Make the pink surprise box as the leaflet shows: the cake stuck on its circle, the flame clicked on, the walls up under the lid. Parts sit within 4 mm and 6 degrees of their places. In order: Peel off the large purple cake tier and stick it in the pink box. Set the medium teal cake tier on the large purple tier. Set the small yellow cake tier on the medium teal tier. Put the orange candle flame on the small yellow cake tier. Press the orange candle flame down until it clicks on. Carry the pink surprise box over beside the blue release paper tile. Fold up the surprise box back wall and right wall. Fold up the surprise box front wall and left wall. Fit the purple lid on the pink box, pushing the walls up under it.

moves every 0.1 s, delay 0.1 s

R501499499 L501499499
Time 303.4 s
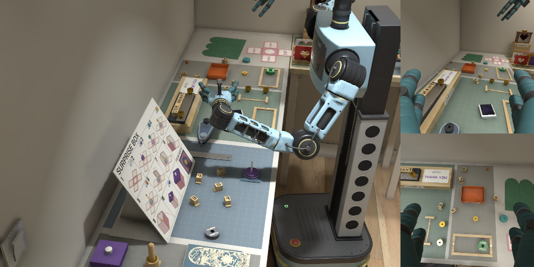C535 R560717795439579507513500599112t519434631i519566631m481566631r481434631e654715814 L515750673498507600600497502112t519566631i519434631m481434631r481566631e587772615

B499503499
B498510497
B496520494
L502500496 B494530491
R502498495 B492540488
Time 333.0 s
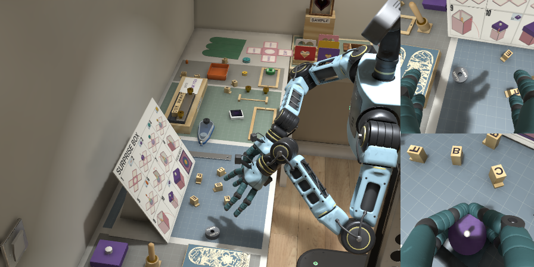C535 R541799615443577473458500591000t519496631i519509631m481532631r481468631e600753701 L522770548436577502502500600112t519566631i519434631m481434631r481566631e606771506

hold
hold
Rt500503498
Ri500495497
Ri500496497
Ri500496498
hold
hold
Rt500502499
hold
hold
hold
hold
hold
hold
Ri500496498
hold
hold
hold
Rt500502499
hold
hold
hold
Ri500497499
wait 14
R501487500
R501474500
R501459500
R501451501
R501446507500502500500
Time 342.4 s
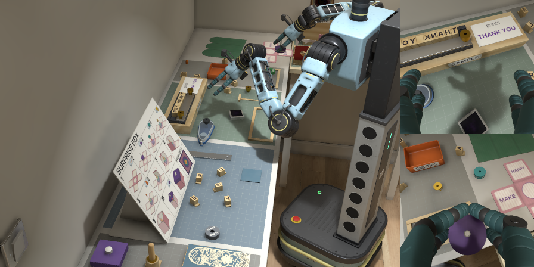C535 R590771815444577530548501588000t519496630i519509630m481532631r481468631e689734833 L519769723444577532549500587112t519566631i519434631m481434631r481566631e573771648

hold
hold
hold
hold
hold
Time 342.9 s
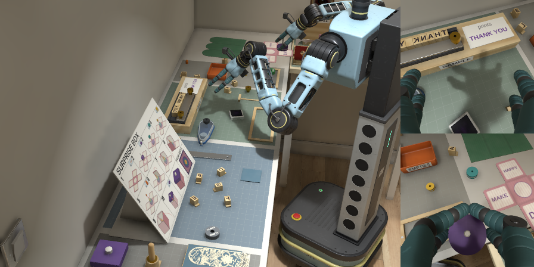C535 R591771816444577530548500588000t519496630i519509630m481532631r481468631e690734834 L519770725444576532550500587112t519566631i519434631m481434631r481566631e573771649

hold
hold
hold
hold
hold
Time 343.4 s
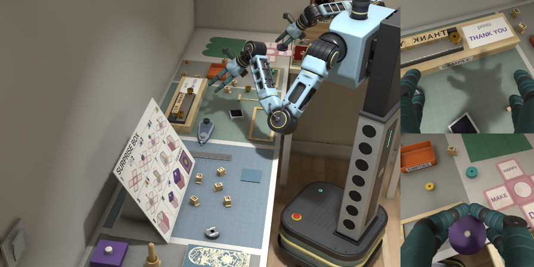C535 R591771817444577530548500588000t519496630i519509630m481532631r481468631e690734834 L519770726444576532550500587112t519566631i519434631m481434631r481566631e573771649

hold
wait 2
R499500521500504500500t500501500i500498499
R497502544500508500500t500492501i500505500m500496499r500505499
R496502562500511500500t500480501i500516501m500497500r500503500
R496503568500512500500t500475501i500521501
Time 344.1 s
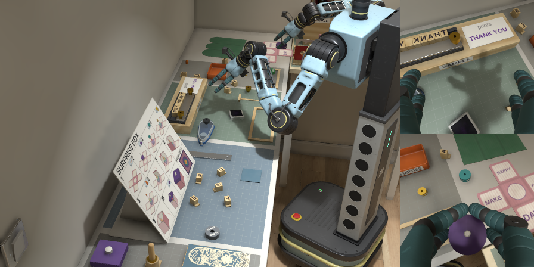C535 R590772827447578534554500584009t519488631i519513631m481533631r481468631e691733834 L519770726444576532550500587112t519566631i519434631m481434631r481566631e573771649

R496502569501513500500t500481500
R496502570501513501500m500496500r500504500
R496503569501513501500m500495500
R495505567501512501500m500494500r500505500
R495514558501510500500r500506500
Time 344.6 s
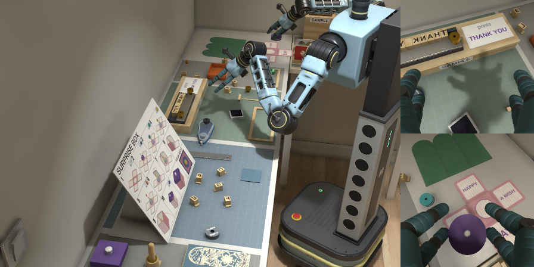C535 R588773856453578542568501574044t519470631i519530631m481532632r481468631e690733834 L519770726444576532550500587112t519566631i519434631m481434631r481566631e573771649

R495524548501509500500t500501500i500499500m500493499
R495534532r500507499
R496539520m500493499r500507499
R496542510m500492499r500508499
R497541505
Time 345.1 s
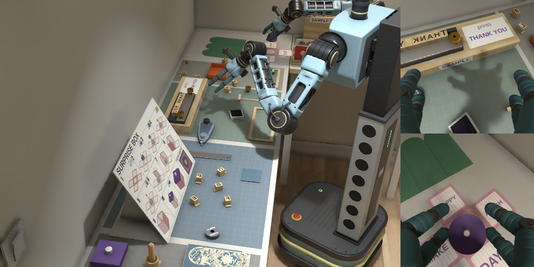C535 R585786870457578546573500568043t519470631i519530631m481532632r481468632e685737833 L519770726444576532550500587112t519566631i519434631m481434631r481566631e573771649

R498530502m500491498r500509498
hold
Rr500510498
Rm500490498r500510498
Rr500511498
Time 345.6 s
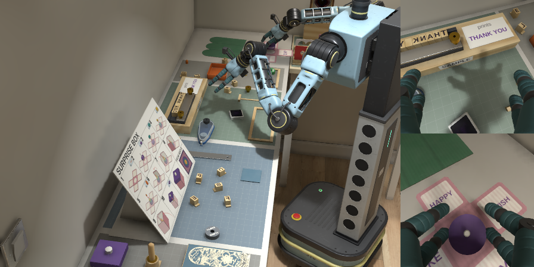C535 R585794871457577546573500568043t519470631i519530631m481532631r481468631e683740833 L519770726444576532550500587112t519566631i519434631m481434631r481566631e573771649

Rm500489498
R500503499
R499508499m500488498r500512498
R499512498
R499513498
R500510498m500487497r500513497
hold
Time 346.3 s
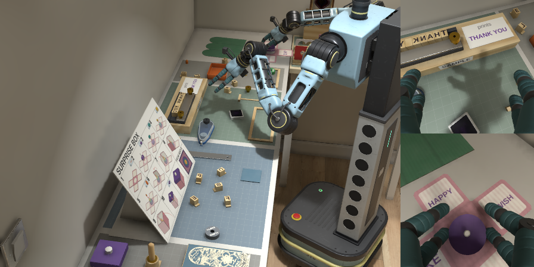C535 R584798870457577546573500568043t519470631i519530631m481532631r481469631e682742832 L519770726444576532550500587112t519566631i519434631m481434631r481566631e573771649

Rm500486497r500514497
hold
Rr500514497
Rm500485497
Rr500515497
R501501500
R501502500m500484497
R500504500r500516497
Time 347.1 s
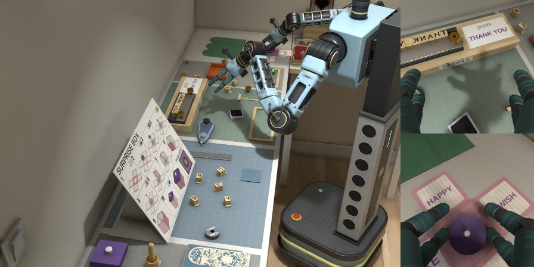C535 R584799870457577546573500568043t519470631i519530631m481531631r481469631e682742832 L519770726444576532550500587112t519566631i519434631m481434631r481566631e573771649

R500505500
R500506500m500483496r500516496
R501505499r500517496
R501505499
Rm500482496r500517496
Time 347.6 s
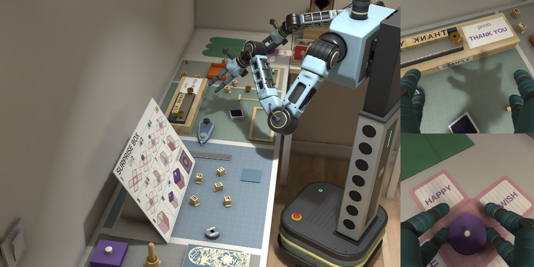C535 R584800871457577547573500568043t519470631i519530631m481531631r481469631e682743832 L519770725444576532550500587112t519566631i519434631m481434631r481566631e573771649

R501501500
R501498500r500517496
R501497500m500481496r500518496
hold
hold
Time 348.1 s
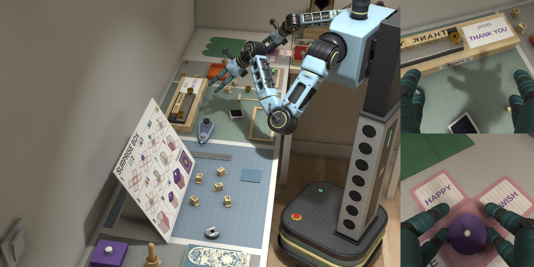C535 R584800871457577546573500568043t519470631i519530631m481531631r481469631e682742832 L519770726444577532550500587112t519566631i519434631m481434631r481566631e573771649

Rm500480496
Rr500519496
hold
Rt500488500i500512500m500492498r500506499
Rt500487500i500513500m500496499r500503500
Rm500499499r500501500
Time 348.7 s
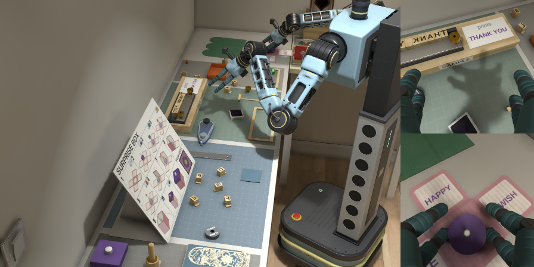C535 R584800871457577546573500568058t519462631i519537632m481531631r481468631e682742832 L519770726444576532550500587112t519566631i519434631m481434631r481566631e573771649

Rm500500499r500499499
Rm500502500r500498500
Rt500499500m500504500r500496500
Rm500506500r500495500
Rm500508500r500493500
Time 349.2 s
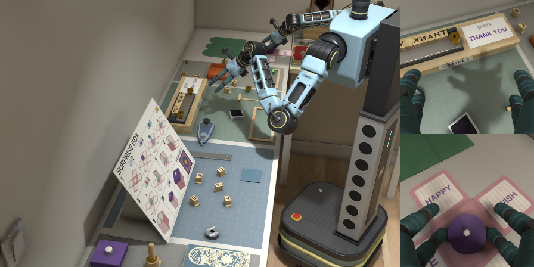C535 R584800871457577546573500568069t519457631i519542631m481535631r481464631e682742832 L519770726444576532550500587112t519566631i519434631m481434631r481566631e573771649

Rm500507500r500493500
Rm500506500
hold
Rm500502500
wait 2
R505482493t500505500i500496500m500495500r500505500
R510465488
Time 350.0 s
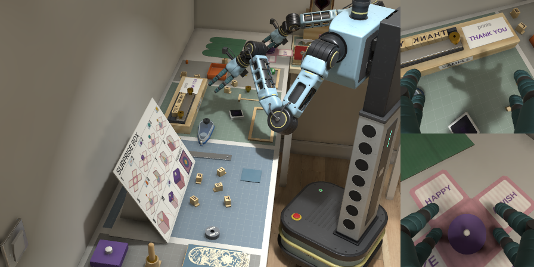C535 R584800871457577546573500568069t519457631i519542631m481543631r481458631e683742832 L519770726444576532550500587112t519566631i519434631m481434631r481566631e573771649

R514450485i500496500m500495500
R513446484t500504500i500496500m500495500r500504500
R501448483500498500500i500495500m500495500r500505500e505481505
R486455480500495500500i500497500m500498500r500502500
R468468473501491501500t500504499i500495499m500495499r500506499
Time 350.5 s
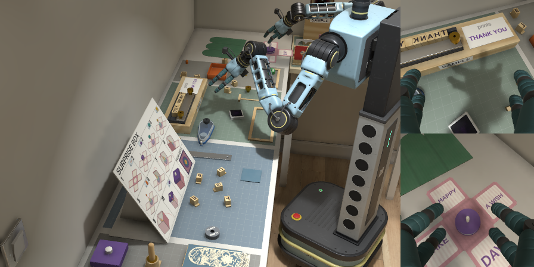C535 R588781865456577546573500569056t519464631i519536631m481536631r481464631e687735834 L519770726444576532550500587112t519566631i519434631m481434631r481566631e573771649

R455481465501489501500t500501500i500500499m500501500r500500499
R447490460502487502500m500501500r500499500
R445494458501486502500t500498500i500502500
R445498459501486502500t500499500m500501500
R448504463501487502500
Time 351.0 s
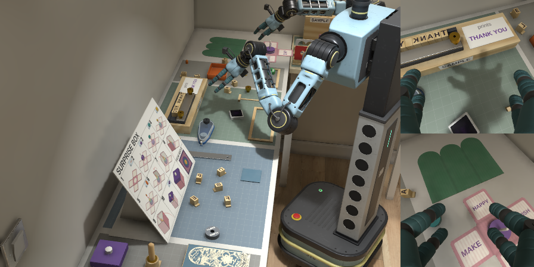C535 R568774850448576539560500580055t519465631i519535631m481535631r481465631e672737833 L519770726444577532550500587112t519566631i519434631m481434631r481566631e573771649

R457518473502489502500
R468532483
R480543494501496501500
R488545500
R494533502
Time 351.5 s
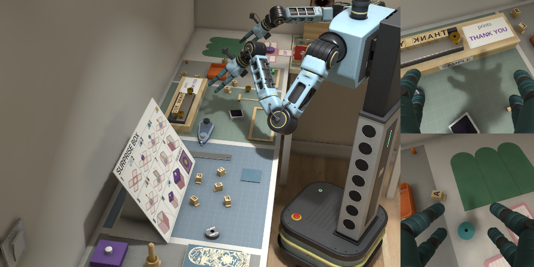C535 R553784842443574534551499586055t519464631i519536631m481536631r481464631e661743829 L519770725444577532550500587112t519566631i519434631m481434631r481566631e573771649

hold
R501507501
hold
hold
hold
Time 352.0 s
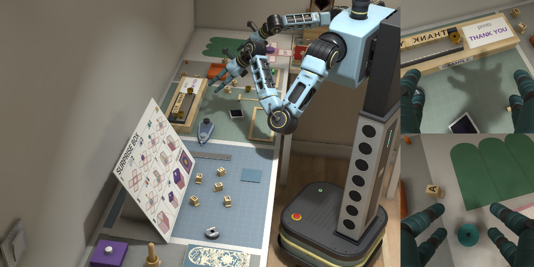C535 R552791842442574534550500586055t519464631i519536631m481536631r481464631e660745828 L519770725444576532550500587112t519566631i519434631m481434631r481566631e573771649

hold
R501512500
R501523500
R501528500
R501523500
R501515500
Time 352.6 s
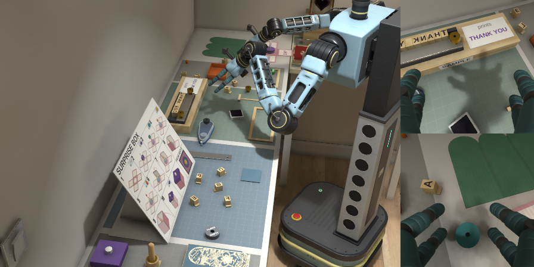C535 R552798842442574534550500586055t519464631i519536631m481536631r481464631e659747826 L519770726444577532550500587112t519566631i519434631m481434631r481566631e573771649

hold
hold
hold
hold
Rt500512500i500488500m500488500r500512500
hold
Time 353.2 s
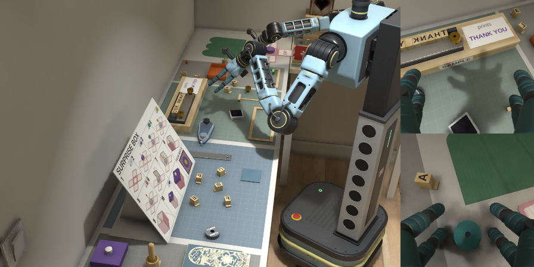C535 R552801842442574534550500586055t519465631i519536631m481536631r481464631e659748826 L519770726444577532550500587112t519566631i519434631m481434631r481566631e573771649

Rt500501500i500498500m500498500r500502500
Rt500505499i500492499m500492499r500508499
Rt500502500i500498500m500498500r500503500
Rt500508499i500492499m500492499r500509498
Rt500508498i500489497m500489497r500512497
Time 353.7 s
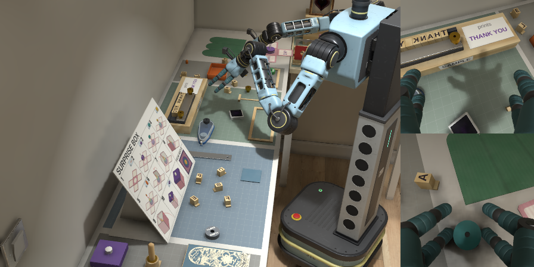C535 R552801842442574534550500586033t519475631i519525631m481526631r481474631e659748826 L519770726444576532550500587112t519566631i519434631m481434631r481566631e573771649

Rt500508498i500488497m500487496r500513496
Rt500497501i500502501m500498500r500501500
hold
hold
R501487499i500504501m500497500r500502500
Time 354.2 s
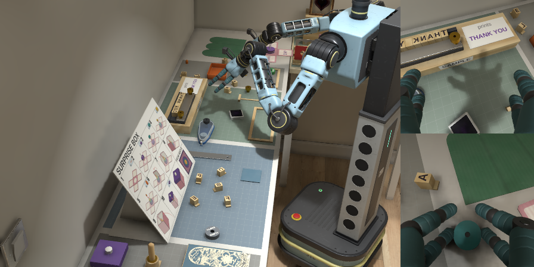C535 R552801842442574534550500586027t519477631i519521630m481526631r481475631e659748826 L519770726444576532550500587112t519566631i519434631m481434631r481566631e573771649

R501474499
R501460500m500496500r500503500
R503451501m500496500
R508448503499501500500r500504500
R516449507500503500500m500496499
